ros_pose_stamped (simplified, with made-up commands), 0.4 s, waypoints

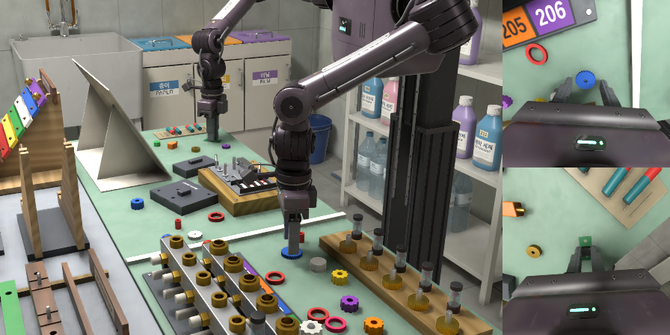R 367 -382 17, 0 0 -100, -72 -69 0, 16. L 470 333 31, 0 0 -100, -33 -94 0, 53. Base. Camera 981 1291 613, -38 -85 -37, -91 40 0
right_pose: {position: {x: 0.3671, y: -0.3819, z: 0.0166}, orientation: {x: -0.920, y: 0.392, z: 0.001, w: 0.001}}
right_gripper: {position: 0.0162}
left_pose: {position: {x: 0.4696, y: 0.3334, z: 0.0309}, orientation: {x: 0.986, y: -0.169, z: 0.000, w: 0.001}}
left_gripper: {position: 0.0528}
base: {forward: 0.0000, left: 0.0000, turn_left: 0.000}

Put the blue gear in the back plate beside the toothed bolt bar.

right_pose: {position: {x: 0.3816, y: -0.3343, z: 0.0753}, orientation: {x: -0.972, y: 0.237, z: 0.001, w: 0.002}}
right_gripper: {position: 0.0095}
left_pose: {position: {x: 0.4696, y: 0.3332, z: 0.0310}, orientation: {x: 0.986, y: -0.169, z: 0.000, w: 0.002}}
